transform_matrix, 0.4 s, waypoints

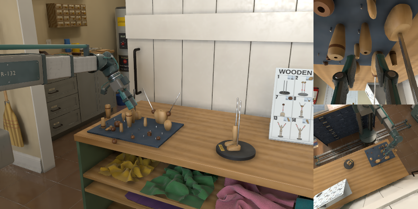R 780 -65 97, 10 -52 -85, 98 18 0, 31. Base. Camera -228 -732 474, 84 45 -30, 47 -88 -2
matrix: -0.147 0.984 0.096 0.780 0.834 0.176 -0.522 -0.065 -0.531 0.003 -0.847 0.097; gripper: 0.031
base: 0.000 0.000 0.000

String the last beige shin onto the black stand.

matrix: -0.151 0.985 0.088 0.781 0.836 0.175 -0.520 -0.065 -0.528 -0.005 -0.849 0.056
